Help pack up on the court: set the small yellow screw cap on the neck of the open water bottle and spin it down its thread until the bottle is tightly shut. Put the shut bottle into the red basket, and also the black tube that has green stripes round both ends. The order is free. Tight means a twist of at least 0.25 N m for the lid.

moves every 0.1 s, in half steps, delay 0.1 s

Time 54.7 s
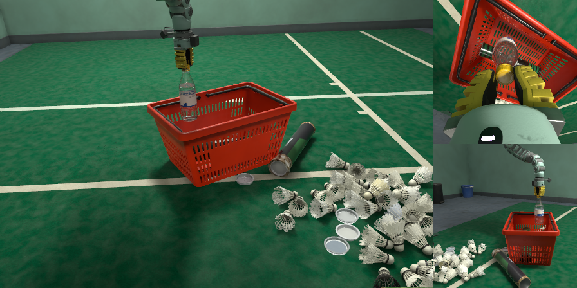C528 R468594586500600501539499592025e456523551

hold
hold
hold
hold
R500502500
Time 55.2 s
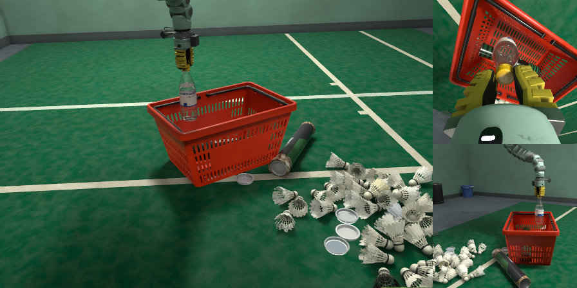C528 R468594586500600501539499592025e456523552

R500512500e498514500
R500524500e496528499
R500536500e498540500
R500544502e502544500
R502550502e506546501
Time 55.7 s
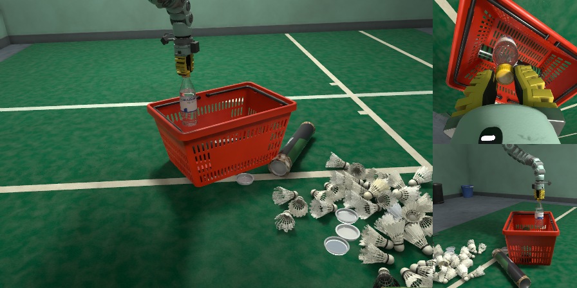C528 R468601586500600501539499592024e456528552

R500544500e502542500
R500536500e498538500
R500534500e498538500
R500536500e498538500
R502538500e500538500
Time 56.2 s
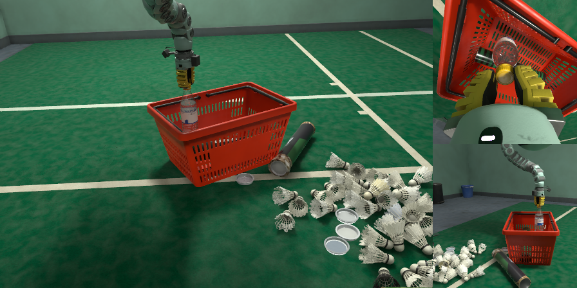C528 R468613586500600501539499592024e457539552

R502536500e500538500
R502534502e498538500
R500536502e498540500
R500538500e498540500
R500538500e498540500
